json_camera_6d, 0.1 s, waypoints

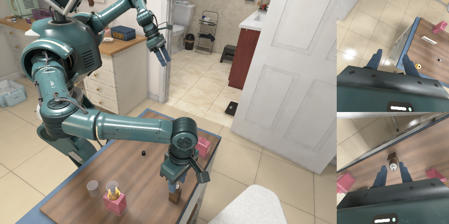R 26 215 614, -6 79 61, -66 43 -62, 34. L -12 -244 983, 44 82 37, -30 53 -79, 57. Base. Camera 637, 5 -80 -60
{"right": {"position": [0.026, 0.215, 0.614], "rotation": [0.748, 0.441, -0.496, -0.661, 0.427, -0.617], "gripper": 0.034}, "left": {"position": [-0.012, -0.244, 0.983], "rotation": [0.846, -0.234, -0.478, -0.304, 0.526, -0.795], "gripper": 0.057}, "base": [0.000, 0.000, 0.000]}

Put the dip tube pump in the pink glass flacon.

{"right": {"position": [0.026, 0.215, 0.614], "rotation": [0.748, 0.441, -0.496, -0.661, 0.427, -0.617], "gripper": 0.000}, "left": {"position": [-0.012, -0.245, 0.983], "rotation": [0.846, -0.234, -0.478, -0.304, 0.526, -0.795], "gripper": 0.057}, "base": [0.000, 0.000, 0.000]}
